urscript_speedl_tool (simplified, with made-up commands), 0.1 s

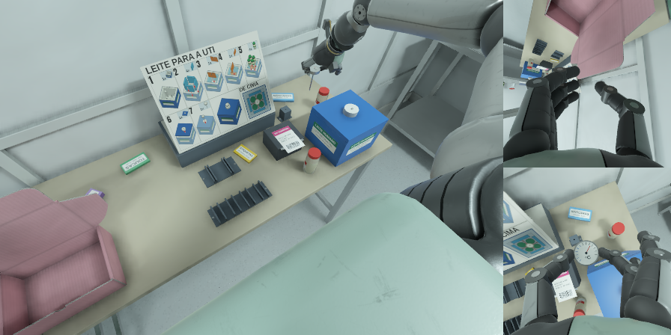R 219 506 761, -12 84 53, 98 -1 22, 34, tips 0 -28 145, 23 80 144, 0 24 146, -23 78 145. L -589 372 39, 24 70 67, -94 0 34, 24, tips 0 21 145, 23 -20 147, 0 -20 147, -23 -20 147. Base. Camera 785, 0 82 57, 100 0 0

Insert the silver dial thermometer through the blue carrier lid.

right: speedl(in_tool([-0.109, 0.152, -0.141, 0.00, 0.00, 0.00]), a=5)
right: rq_move(216)
right: set_thumb([0.000, 0.000, 0.000])
right: set_index([0.000, 0.000, 0.000])
right: set_middle([0.000, 0.000, 0.000])
right: set_ring([0.000, 0.000, 0.000])
left: speedl(in_tool([0.000, 0.000, 0.000, 0.00, 0.00, 0.00]), a=5)
left: rq_move(208)
left: set_thumb([0.000, 0.000, 0.000])
left: set_index([0.000, 0.000, 0.000])
left: set_middle([0.000, 0.000, 0.000])
left: set_ring([0.000, 0.000, 0.000])
set_base([0.000, 0.000, 0.00])
